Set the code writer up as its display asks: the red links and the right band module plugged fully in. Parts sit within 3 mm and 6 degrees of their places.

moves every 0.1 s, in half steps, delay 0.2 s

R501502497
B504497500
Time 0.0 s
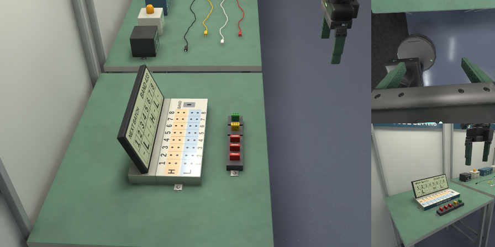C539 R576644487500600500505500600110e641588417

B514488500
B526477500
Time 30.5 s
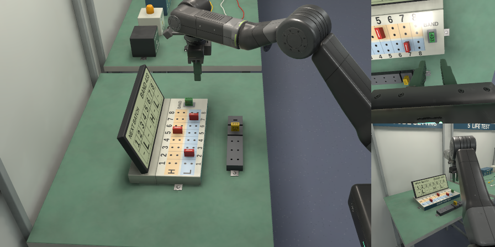C539 R496699551500600500510500599028e559627483

hold
hold
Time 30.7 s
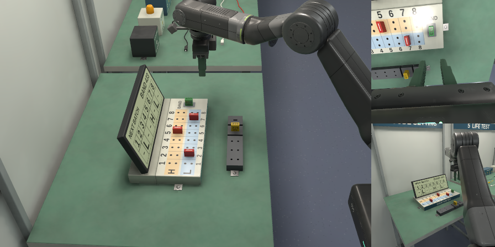C539 R499696550499600500510500599028e561624482

hold
hold
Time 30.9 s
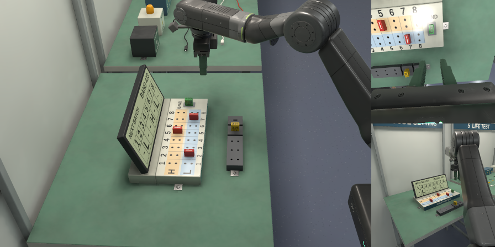C539 R500695550500600500510500599028e562624482

hold
hold
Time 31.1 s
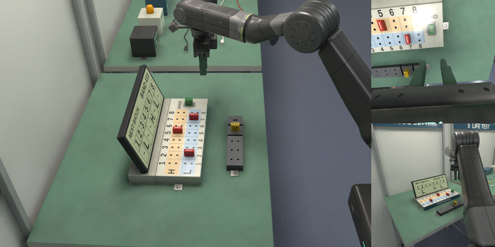C539 R499695550500600500510500599028e562624482

hold
hold
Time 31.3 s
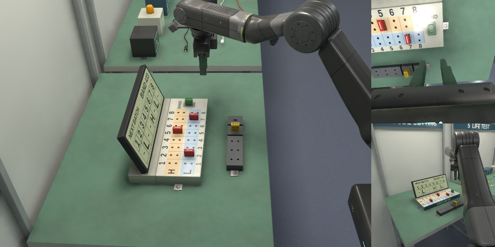C539 R499695550500600500510500599028e562624482

hold
hold
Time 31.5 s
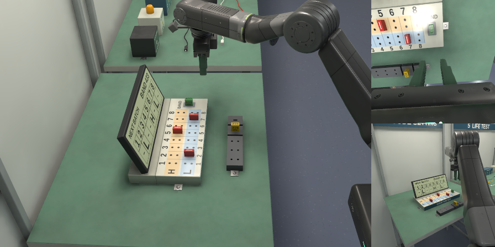C539 R499695550500600500510500599028e562624482

done
